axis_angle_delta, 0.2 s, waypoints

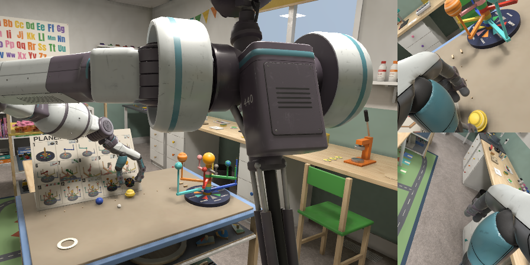R 884 -410 352, 1 0 -100, 100 0 1, 119, tips 21 -14 152, 30 130 154, 6 130 155. L 630 248 94, -1 0 -100, -34 94 0, 52, tips 21 -22 153, 34 -94 155, 9 -94 154. Camera -546 316 536, 94 -29 -20, -29 -96 3

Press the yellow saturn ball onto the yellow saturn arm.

right position: 0.0 0.0 0.0; thumb: 0.0 0.0 0.0; index: 0.0 0.0 0.0; middle: 0.0 0.0 0.0
left position: 0.1 0.2 -2.2; gripper: 5.2; thumb: 0.0 0.0 0.0; index: 0.0 0.0 0.0; middle: 0.0 0.0 0.0
